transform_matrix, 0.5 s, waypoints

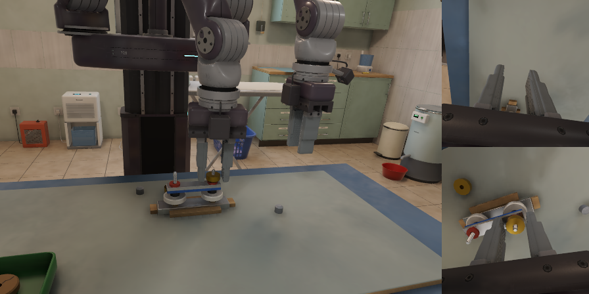R 473 58 78, -1 0 -100, 14 99 -1, 32. L 452 235 121, 0 0 -100, 100 1 0, 33. Base. Camera 952 -72 308, -90 26 -34, 26 96 6
right matrix: -0.991 0.137 -0.007 0.473 0.137 0.991 -0.004 0.058 0.007 -0.005 -1.000 0.078; gripper: 0.032
left matrix: -0.009 1.000 0.004 0.452 1.000 0.009 -0.004 0.235 -0.004 0.003 -1.000 0.121; gripper: 0.033
base: 0.000 0.000 0.000

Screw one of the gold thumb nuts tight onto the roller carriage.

right matrix: -0.875 0.483 -0.010 0.472 0.483 0.875 -0.003 0.057 0.008 -0.008 -1.000 0.078; gripper: 0.000
